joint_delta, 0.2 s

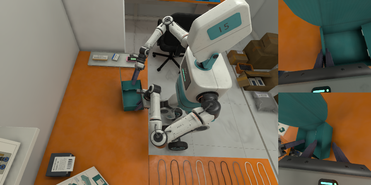R joints 91 64 -112 117 -84 28 43, 462 -133 800, 30 63 -71, 12 -77 -63, 67. L joints 69 29 -86 122 -134 98 97, 432 91 777, 42 6 -90, 14 -99 0, 9. Torso joints 267. Base. Camera 461 603 1793, -4 -54 -84, -100 -1 5

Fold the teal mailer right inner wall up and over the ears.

R543459475533318566683499 L499500501498501497498491 B500500500
